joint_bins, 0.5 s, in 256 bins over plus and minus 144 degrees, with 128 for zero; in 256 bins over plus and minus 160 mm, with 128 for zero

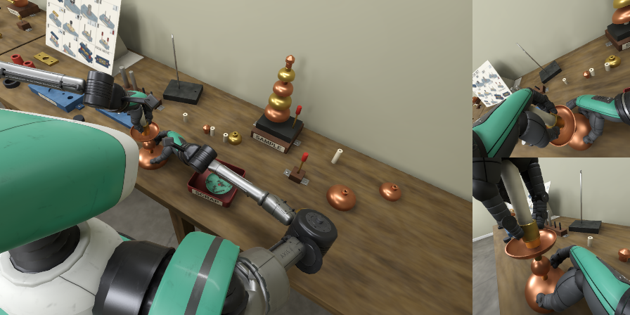R joints 65 38 -79 110 -131 28 -107, 457 109 34, -19 73 -66, 93 34 12, 58, tips 18 10 125, 23 81 125, 9 83 125, -10 40 62, -21 39 56. L joints 143 46 -123 129 77 -70 90, 454 122 154, -1 0 -100, -99 -13 1, 21, tips 13 -29 124, 23 -65 126, 6 -66 125, -10 -42 56, -22 -41 51. Torso joints 228. Base. Camera -11 -249 717, 61 12 -79, 27 -96 6

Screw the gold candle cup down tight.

128 128 128 128 128 128 128 112 128 128 128 128 127 128 128 128 128 128 129 127 128 128 128 120 139 133 122 150 144 62 17 129 129 128 128 129 128 128 128 128 127 127 128 128 127 127 128 128 128 128
